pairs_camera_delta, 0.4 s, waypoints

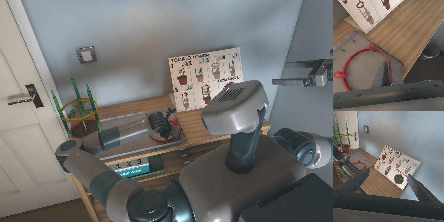R 478 -155 1006, -67 -8 74, 64 -56 52, 128. L 52 115 1216, 35 26 90, 86 29 -42, 17. Base. Camera 881, -5 -77 -63

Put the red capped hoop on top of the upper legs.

R: rotation rx=+0.1 ry=+0.0 rz=+0.0 | L: position x=+0 y=-6 z=-5 rotation rx=-0.1 ry=+0.4 rz=+0.4 grip=-17 | base forward=+0 left=+0 turn_left=+0.0
